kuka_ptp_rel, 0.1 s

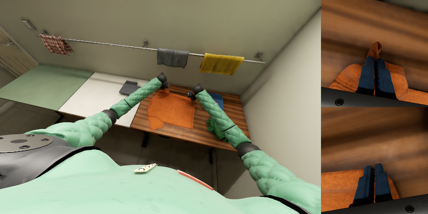R joints 33 22 -45 87 22 -78 40, 860 -119 41, 40 0 -92, 0 -100 0, 5. L joints 35 24 -42 83 23 -74 36, 911 177 63, 46 0 -89, 1 -100 0, 4. Torso joints 857. Base. Camera 137 18 826, 57 14 -81, 24 -97 0

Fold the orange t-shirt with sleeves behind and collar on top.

R: PTP_REL {A1 -0.42, A2 0.36, A3 0.02, A4 1.30, A5 -0.55, A6 -0.20, A7 0.48}
R: GRIP(6.1)
L: PTP_REL {A1 -0.67, A2 0.64, A3 0.39, A4 2.13, A5 -0.03, A6 -0.62, A7 0.60}
L: GRIP(5.8)
